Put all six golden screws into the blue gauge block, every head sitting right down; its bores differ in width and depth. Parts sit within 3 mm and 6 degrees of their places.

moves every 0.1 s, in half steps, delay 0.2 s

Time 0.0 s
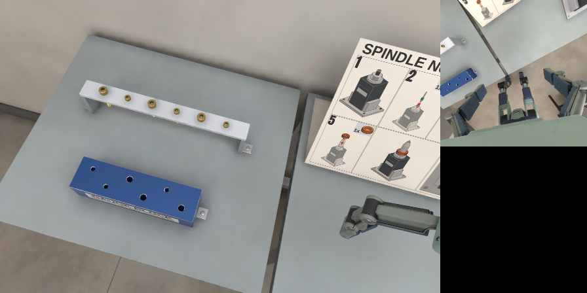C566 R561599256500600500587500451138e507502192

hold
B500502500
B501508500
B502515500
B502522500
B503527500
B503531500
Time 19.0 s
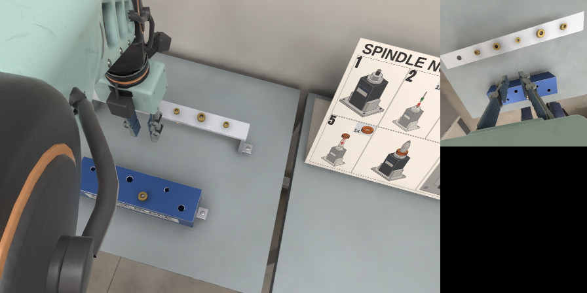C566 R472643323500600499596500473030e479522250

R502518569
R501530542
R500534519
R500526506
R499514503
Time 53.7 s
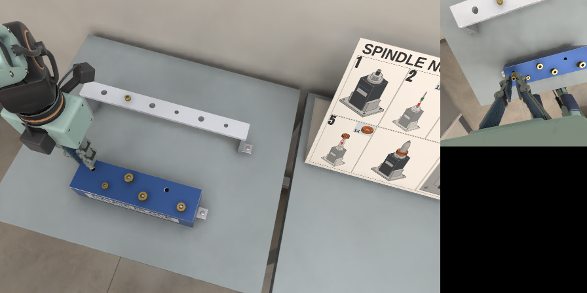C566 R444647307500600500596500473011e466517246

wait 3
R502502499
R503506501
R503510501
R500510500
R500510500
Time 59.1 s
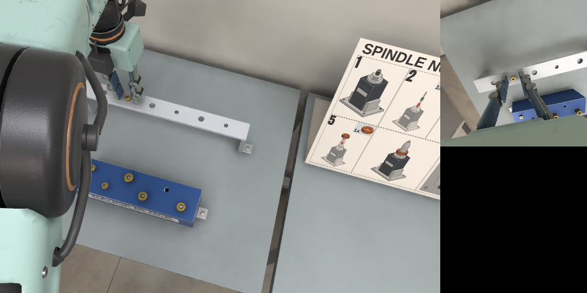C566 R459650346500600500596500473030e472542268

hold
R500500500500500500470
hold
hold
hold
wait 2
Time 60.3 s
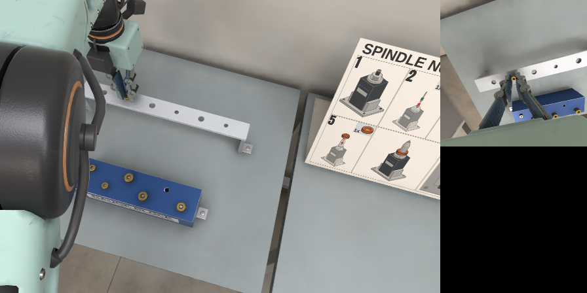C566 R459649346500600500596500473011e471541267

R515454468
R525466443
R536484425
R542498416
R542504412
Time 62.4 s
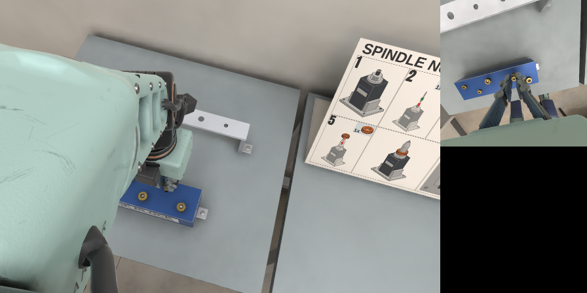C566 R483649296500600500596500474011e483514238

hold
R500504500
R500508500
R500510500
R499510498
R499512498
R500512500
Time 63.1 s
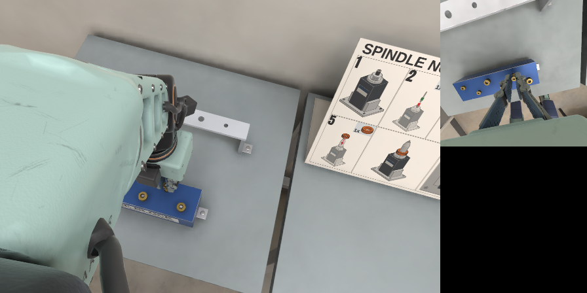C566 R483651296500600500596500474011e483514239

R500510500
R500510500
R500512500
R500512500
R500510500
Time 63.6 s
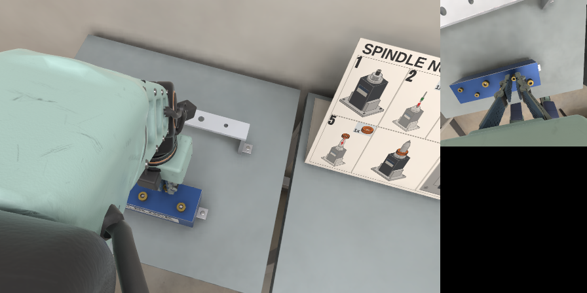C566 R483654296500600500596500474011e483516241

R500510500
R500510500
R500510500
R500512500
R500500500
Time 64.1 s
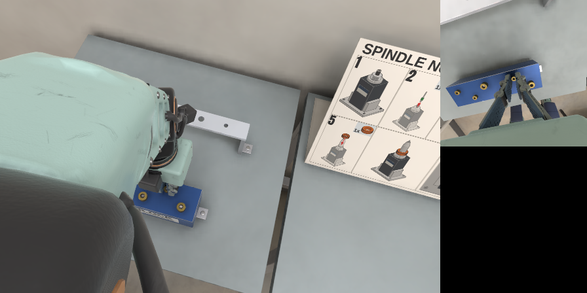C566 R483657296500600500596500473011e484517243

hold
hold
hold
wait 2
R500500500500500500525
hold
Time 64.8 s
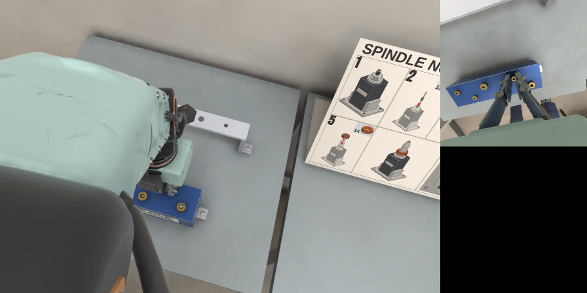C566 R483657296500600500596500473011e484517243

hold
hold
hold
hold
R500494500
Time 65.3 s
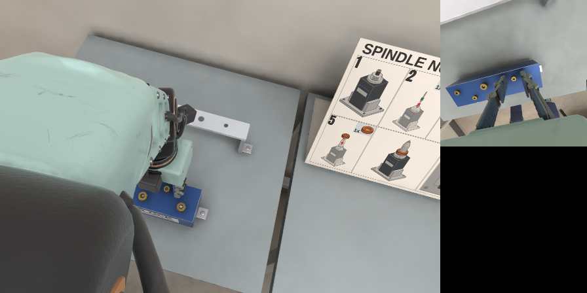C566 R483657296500600500596500473036e484517243

R500478500
R499456498
R497436497
R492424494
R484420489
R475424483
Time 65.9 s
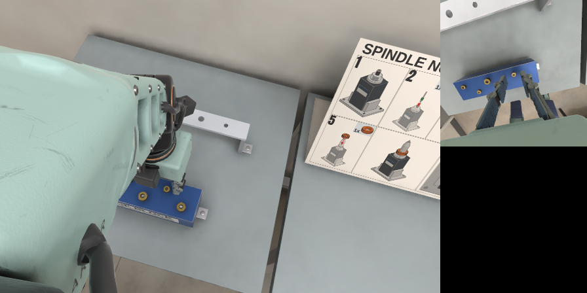C566 R483648296500600500596500473036e482513237

R472436478
R472452480
R476464485
R479472488
R487482492
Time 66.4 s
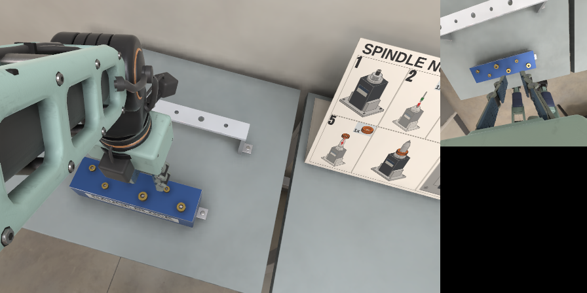C566 R477629291500600501596500474036e476504222

R492492494
hold
hold
hold
hold
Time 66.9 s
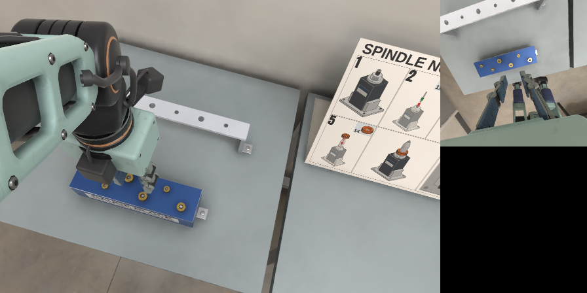C566 R473625289500600500596500474036e473503218

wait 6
R500498500
hold
hold
hold
hold
hold
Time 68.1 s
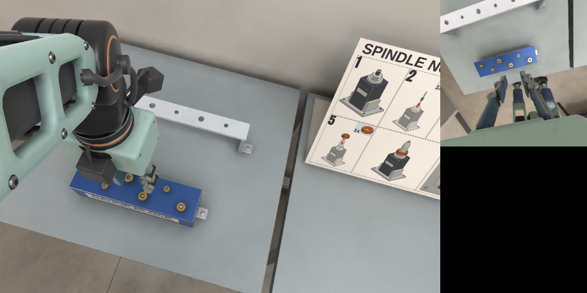C566 R473625289500600500596500473036e473503218

done
